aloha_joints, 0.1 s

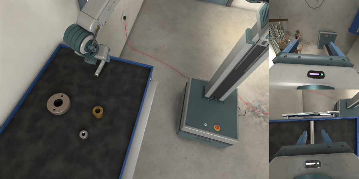R joints -38 112 69 -64 88 -22, 383 -751 71, -46 3 -89, -3 100 5, 50. L joints -11 146 119 139 -55 19, 451 377 238, 0 0 -100, 0 -100 0, 110. Torso joints 768. Camera 817 -507 635, -50 -11 -86, -27 96 4
[-0.194, 2.557, 2.083, 2.422, -0.964, 0.336, 1.00, -0.662, 1.959, 1.208, -1.119, 1.533, -0.384, 0.46, 0.768]

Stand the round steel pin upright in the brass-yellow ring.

[-0.194, 2.556, 2.082, 2.421, -0.964, 0.335, 1.00, -0.707, 1.964, 1.178, -1.110, 1.522, -0.333, 0.46, 0.768]
